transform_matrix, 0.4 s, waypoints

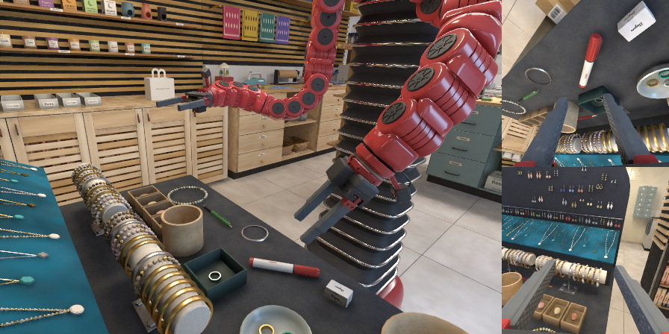R 655 -275 252, 96 29 -7, 29 -96 -1, 80. L 648 242 110, 38 -45 -81, 59 79 -16, 49. Camera 1012 511 385, -61 -71 -36, -77 64 4
right matrix: 0.071 0.288 0.955 0.655 0.013 -0.958 0.287 -0.275 0.997 -0.008 -0.072 0.252; gripper: 0.080
left matrix: -0.710 0.590 0.384 0.648 0.417 0.792 -0.446 0.242 -0.567 -0.156 -0.809 0.110; gripper: 0.049

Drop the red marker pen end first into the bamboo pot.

right matrix: 0.070 0.286 0.956 0.656 0.012 -0.958 0.286 -0.275 0.997 -0.008 -0.071 0.252
left matrix: -0.593 0.634 0.496 0.644 0.484 0.773 -0.409 0.240 -0.643 -0.003 -0.766 0.064
